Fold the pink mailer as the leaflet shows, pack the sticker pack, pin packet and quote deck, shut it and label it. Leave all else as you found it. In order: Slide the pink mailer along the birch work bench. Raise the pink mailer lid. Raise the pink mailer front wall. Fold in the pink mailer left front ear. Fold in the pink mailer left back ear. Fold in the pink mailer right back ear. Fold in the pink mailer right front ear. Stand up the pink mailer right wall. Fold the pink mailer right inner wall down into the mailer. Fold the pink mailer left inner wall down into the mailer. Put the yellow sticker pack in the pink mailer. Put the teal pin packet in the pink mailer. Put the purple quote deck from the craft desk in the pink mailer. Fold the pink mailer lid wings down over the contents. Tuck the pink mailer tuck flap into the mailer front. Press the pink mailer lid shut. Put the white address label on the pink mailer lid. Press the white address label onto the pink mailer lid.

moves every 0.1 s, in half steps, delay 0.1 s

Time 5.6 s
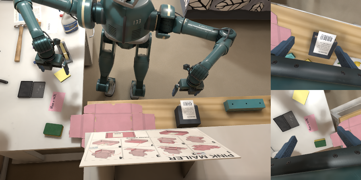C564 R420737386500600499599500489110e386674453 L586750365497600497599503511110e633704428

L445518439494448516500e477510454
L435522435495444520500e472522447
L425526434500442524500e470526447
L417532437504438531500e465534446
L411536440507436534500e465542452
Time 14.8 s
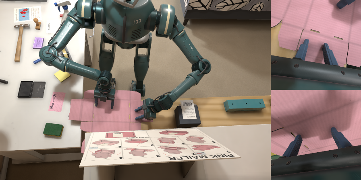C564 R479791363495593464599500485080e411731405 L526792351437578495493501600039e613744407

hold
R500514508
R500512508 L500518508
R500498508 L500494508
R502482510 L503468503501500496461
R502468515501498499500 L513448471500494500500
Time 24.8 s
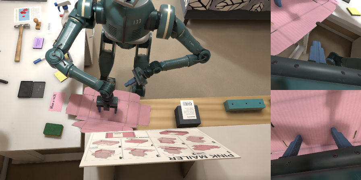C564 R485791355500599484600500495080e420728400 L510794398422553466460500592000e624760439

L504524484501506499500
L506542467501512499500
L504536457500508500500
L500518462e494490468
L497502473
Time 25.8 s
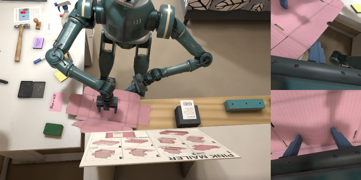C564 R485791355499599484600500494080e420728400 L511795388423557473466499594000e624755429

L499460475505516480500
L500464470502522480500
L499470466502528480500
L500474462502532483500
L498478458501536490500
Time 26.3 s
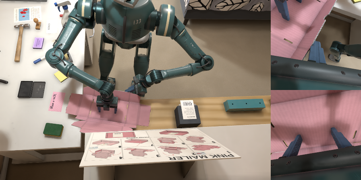C564 R485791355499599484600500494080e420728400 L511785382431571490486500599000e620747416

L495480455500536497500
L494486451499530499500
L494494448499520499500
L494504448499510501500
L492508449
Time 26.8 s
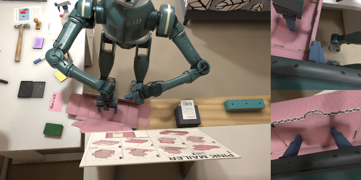C564 R485791355499599484600500493079e420728400 L510782371433573510513499599000e611744405

L494506465497500500500
L498500487
L502496518
L506494541499496501500
L507508555500480500500
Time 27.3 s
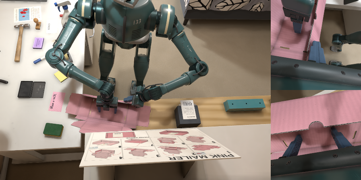C564 R485791354499599484600500493079e420728400 L509781369432573510514500599000e609745403

L505518554501466501500
L505518548503464503500
L507522539503472503500
L522520529500500503500e527488527
L542514520500530503500e528478523
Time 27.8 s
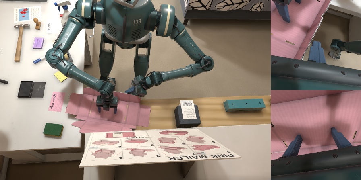C564 R485791354499599484600500493079e420728400 L512785382431572493490500599000e619745413

L555514505500536503500
L561516496500528503500
L557516485501516501500
L547516473
L521508457
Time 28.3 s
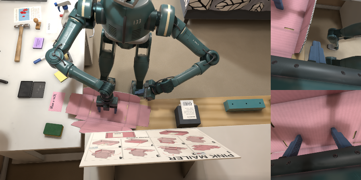C564 R485791354499599484600500493079e420728400 L527789382430570510513500599000e626741420

L496498442499500499500
L482490437
L475492439
L458492448
L443490461
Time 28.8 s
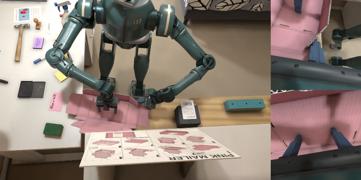C564 R485791354499599484600500493079e420728400 L524787367430570510514500599000e620743413

L438494484
L438498503
L446506521
L457508531
L477508522
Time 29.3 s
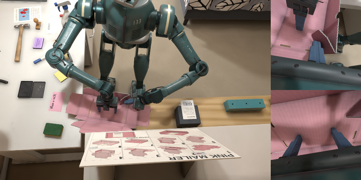C564 R485791354499599484600500493079e420728400 L509786367430571510513500599000e610746404

L495502506
L516494488
L534490477e514484505
L552492479
L562498486
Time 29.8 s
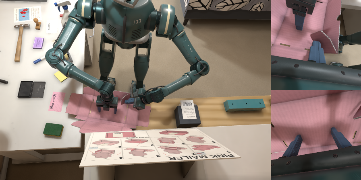C564 R485791354499599484600500493079e420728400 L512785366430571509513500599000e611745405

L555504496
L540508504
L520506505
hold
hold
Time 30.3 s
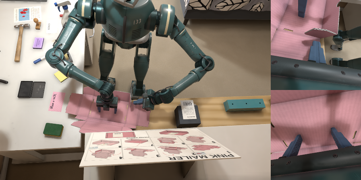C564 R485791354499599484600500493079e420728400 L523785366430571510513500599000e618743411

hold
L521498471
L544496440500502500500
L552492420
L546492409500502497500
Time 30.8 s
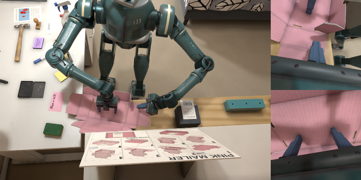C564 R485791355499599484600500493079e420728400 L530785358430570510514500599000e617742410

L526494398498502496500
L504496392498500496500
L490496393498500493500
L484498396498500493500
L470508415
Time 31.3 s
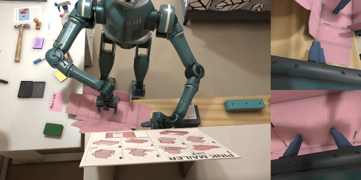C564 R485791355499599484600500493079e420728400 L533783331432573511516499599000e601740396

L454520441499498499500
L444528473497498503500
L445532501500500506500
L466524528
L487508553
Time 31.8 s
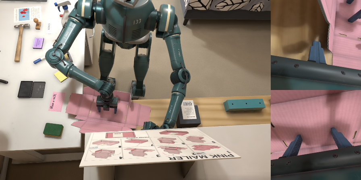C564 R485791355499599484600500493079e420728400 L520789323430571512516499599000e580739387

L501496566
L497488571501500501500
L480488566501494501500
L461486554501488501500e540498521
L445490536501480501500
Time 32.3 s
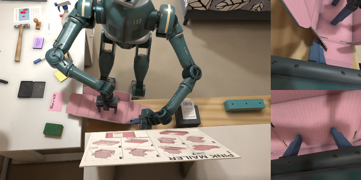C564 R485791355499599484600500493079e420728400 L518786339430571508511500599000e598744396

L437496518501474501500
L438506500501476501500
L444512481501482501500
L464510480500490500500
hold
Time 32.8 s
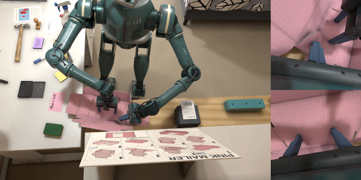C564 R485791355499599484600500493079e420728400 L502786341429571494492500600000e597744395

L516496501500504500500
R496524507506502500460 L537488507500512500500
R496500507506504500460 L554490503501522499500
R496466507503506500460 L563496493501528499500
R497424500500508500460 L556502486500524500500
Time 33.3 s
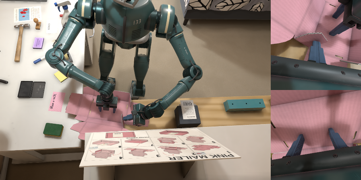C564 R484791355499599486600500491063e420728400 L511784341430571502503500600000e599743396

R496402502500508500460 L543502485500518500500
R476410505504516493460 L530484500500510497500
R452424510508528486460 L521456522498504493540
R430450517510538480500 L511436538498502487540
R413476521512542475500 L501430547498502482540
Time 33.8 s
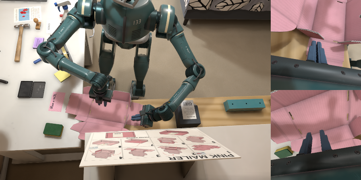C564 R477767357504599489596493474018e413718402 L520778342433573510515500599007e602740396

R406490519514542473500 L466448545498500476540
R406492519514544473500 L434474540497500473540
R406494517514544473500 L418494533496500472500
R407494512514546473500 L418506530496500472500
R416504494517550470500 L429524524498500479500
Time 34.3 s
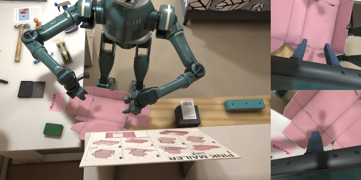C564 R451764362527596495573476435000e390721420 L506768353452588507515500599052e597730391

R431520472524556468500 L445542515
R452536445528558469500 L459558509
R472546428528556469500 L469564504
R481552417530556470500 L472564501
R485554416530554470500 L473562503
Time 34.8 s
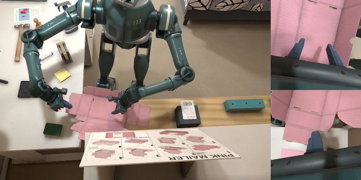C564 R436772350553584496521482404000e387727426 L493782357458591507515499599060e584734386

R488546424524548474500 L483550504
R490538437520540481500 L493536502
R494522462512524490500 L500530500
L500528500
L500524500
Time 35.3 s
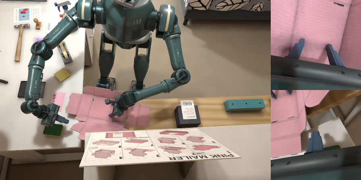C564 R433781334566574490485501401000e399734415 L490792357458590507515499599060e581739387

R500504497
R500504497500500500500
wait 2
L500524500
R500502497
R500502494
hold
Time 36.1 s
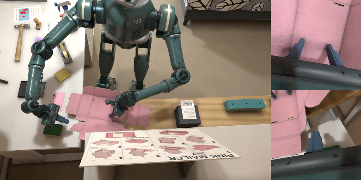C564 R433781334566574490484500401000e399734415 L490792357457590507515499599060e580740387

hold
hold
R522516493500500497500
R543530488498500493500
R550534487500500492500
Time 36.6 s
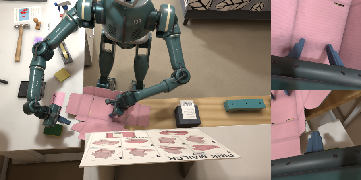C564 R437784333567573489485500401000e400735414 L490792357457590507515499599060e580740387

R541528491500500494500
R529516516500500497500
R517504543
R511498556e444496552
R514494556
